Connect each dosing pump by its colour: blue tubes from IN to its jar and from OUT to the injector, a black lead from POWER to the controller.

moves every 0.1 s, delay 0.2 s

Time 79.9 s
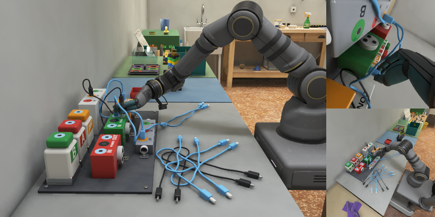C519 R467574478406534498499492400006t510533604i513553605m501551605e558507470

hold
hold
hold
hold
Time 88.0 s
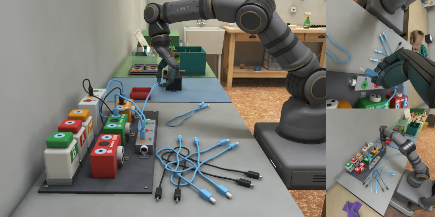C519 R501554492458591497570531435008t512526604i518547605m504546605e566500465

R485505484476524527500
R485518484475524527500
R485528484476523527500
R487535486476523527500
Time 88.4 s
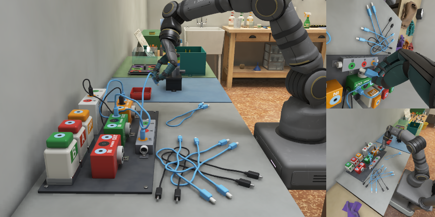C519 R496552487432572490542527413008t512526604i518547605m504546605e575493467

R489539488478523525500
R492541491479522524500e488507501
R495541494482520520500
R497539497487515516500
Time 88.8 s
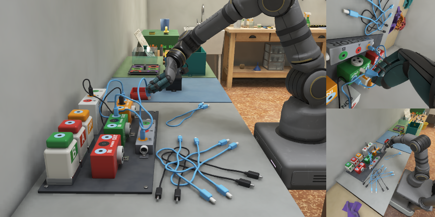C519 R491562483413548493514511402008t512526604i518547605m504546605e577492468

R498531500492511511500
hold
R500509500
hold
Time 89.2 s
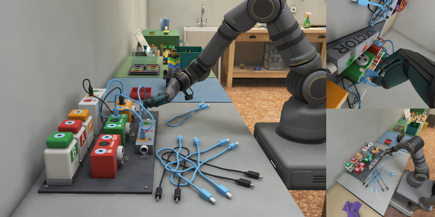C519 R490572482406535501499500400008t512526604i518547605m504546605e570497468

hold
hold
R500503500497500499500
R500506500493500498500
R499508500491500497500
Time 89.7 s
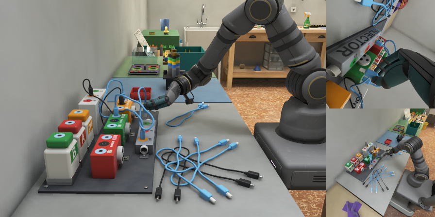C519 R490573482406534501499500400008t512526604i518547605m504546605e569497468

R499508499490500497500
R499508500
R500509500
R500510500
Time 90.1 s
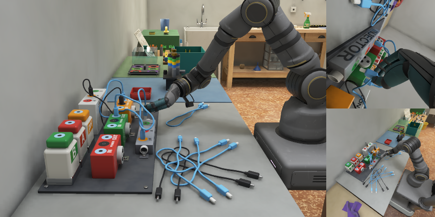C519 R490575482407537498498491400008t512526604i518547605m504546605e566499470

R499511500
R500509500
R500506501
R501503501500500499500
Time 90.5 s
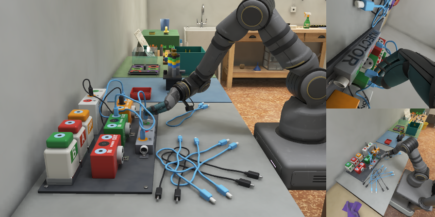C519 R490579482407537497498489401008t512526604i518547605m504546605e564501470

hold
hold
hold
R499506501t503518494i499487495m500494497
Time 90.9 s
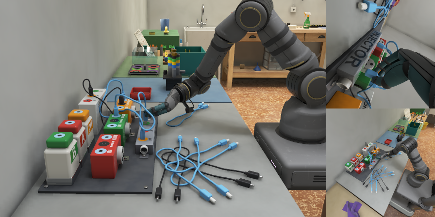C519 R490579482407537497498489401008t512526604i518547605m504546605e564502470

R499510501t504525490i499482492m500492496
R499514502t504526490
R499516503t504526489i499481491m501491496
R499518503
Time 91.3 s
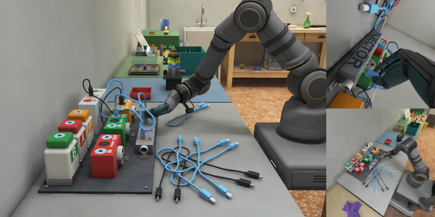C519 R490580482407537497498489401007t511527604i515547605m503546605e563503470

R499520504
R499517504
R500517504
hold
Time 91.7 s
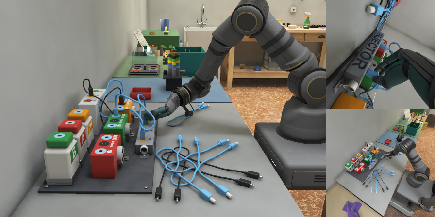C519 R490582482406535497499488401006t511528604i518548606m503547605e560505471

R500516503
R497501501500500499500
hold
hold
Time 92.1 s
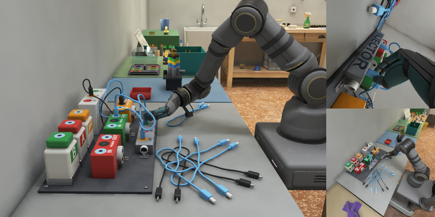C519 R490582482406534496499488401006t510529603i518548606m502547605e560505472

hold
hold
R498502501
hold
R498503500501501497500
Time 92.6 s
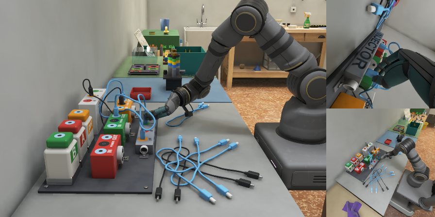C519 R490582482406534496500488401006t512528604i518548606m504547605e561504472

R498503499502501496500
R498501499
R498499499t504526489i498479491m500489495
R498499500501501498500
hold
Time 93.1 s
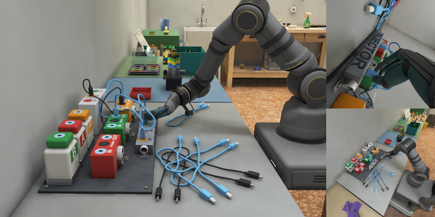C519 R490582482407537497499489401006t512528604i518547606m504546605e562503471

hold
Rt504528488i497479490m502490495
hold
hold
